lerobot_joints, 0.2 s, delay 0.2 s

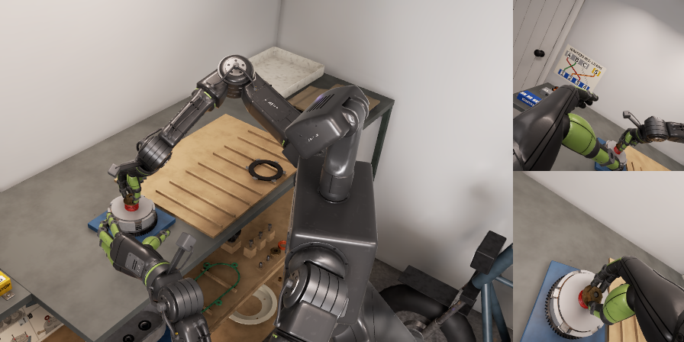R joints -61 146 53 105 73 -79 116, 525 -222 106, 0 0 -100, 71 -71 0, 21, tips 13 29 124, 24 65 126, 5 65 125, -10 43 56, -22 42 51. L joints 23 46 -3 140 65 -50 80, 408 109 303, 16 -96 -24, -97 -10 -23, 96, tips 15 12 123, 21 -106 124, 4 -106 125, -13 -107 122, -28 -104 102. Torso joints 381. Base. Camera 135 987 1107, 4 -81 -58, -99 -11 9
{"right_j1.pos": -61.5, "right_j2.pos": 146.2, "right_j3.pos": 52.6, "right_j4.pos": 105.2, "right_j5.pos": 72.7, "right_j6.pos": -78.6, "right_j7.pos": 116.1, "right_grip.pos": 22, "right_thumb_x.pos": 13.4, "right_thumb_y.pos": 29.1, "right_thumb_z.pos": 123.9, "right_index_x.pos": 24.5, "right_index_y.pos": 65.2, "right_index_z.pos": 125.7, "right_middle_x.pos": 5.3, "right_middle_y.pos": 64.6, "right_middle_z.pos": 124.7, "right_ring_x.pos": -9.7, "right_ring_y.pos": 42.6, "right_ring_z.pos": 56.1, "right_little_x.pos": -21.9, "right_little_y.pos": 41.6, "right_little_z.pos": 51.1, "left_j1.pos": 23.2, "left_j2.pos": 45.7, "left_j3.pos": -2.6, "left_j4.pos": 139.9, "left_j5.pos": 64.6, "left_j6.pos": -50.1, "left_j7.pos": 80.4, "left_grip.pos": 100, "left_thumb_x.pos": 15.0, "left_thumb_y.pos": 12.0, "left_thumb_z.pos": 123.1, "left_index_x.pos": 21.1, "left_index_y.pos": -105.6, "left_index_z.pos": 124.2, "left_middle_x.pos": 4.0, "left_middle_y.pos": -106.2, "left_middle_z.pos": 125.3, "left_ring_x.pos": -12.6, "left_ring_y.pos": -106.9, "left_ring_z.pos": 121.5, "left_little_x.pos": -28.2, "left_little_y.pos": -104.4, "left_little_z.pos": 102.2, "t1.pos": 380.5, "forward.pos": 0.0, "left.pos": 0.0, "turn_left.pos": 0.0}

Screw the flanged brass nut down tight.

{"right_j1.pos": -60.3, "right_j2.pos": 142.6, "right_j3.pos": 51.8, "right_j4.pos": 108.2, "right_j5.pos": 68.8, "right_j6.pos": -72.5, "right_j7.pos": 107.3, "right_grip.pos": 39, "right_thumb_x.pos": 14.4, "right_thumb_y.pos": 21.0, "right_thumb_z.pos": 123.9, "right_index_x.pos": 23.6, "right_index_y.pos": 72.5, "right_index_z.pos": 125.7, "right_middle_x.pos": 6.3, "right_middle_y.pos": 74.3, "right_middle_z.pos": 124.8, "right_ring_x.pos": -9.7, "right_ring_y.pos": 40.8, "right_ring_z.pos": 62.8, "right_little_x.pos": -20.9, "right_little_y.pos": 39.6, "right_little_z.pos": 56.2, "left_j1.pos": 23.3, "left_j2.pos": 45.7, "left_j3.pos": -2.6, "left_j4.pos": 140.0, "left_j5.pos": 64.6, "left_j6.pos": -50.2, "left_j7.pos": 80.4, "left_grip.pos": 100, "left_thumb_x.pos": 15.0, "left_thumb_y.pos": 11.9, "left_thumb_z.pos": 123.1, "left_index_x.pos": 21.1, "left_index_y.pos": -105.6, "left_index_z.pos": 124.2, "left_middle_x.pos": 4.0, "left_middle_y.pos": -106.2, "left_middle_z.pos": 125.3, "left_ring_x.pos": -12.6, "left_ring_y.pos": -106.9, "left_ring_z.pos": 121.5, "left_little_x.pos": -28.2, "left_little_y.pos": -104.4, "left_little_z.pos": 102.2, "t1.pos": 380.6, "forward.pos": 0.1, "left.pos": 0.1, "turn_left.pos": 0.0}
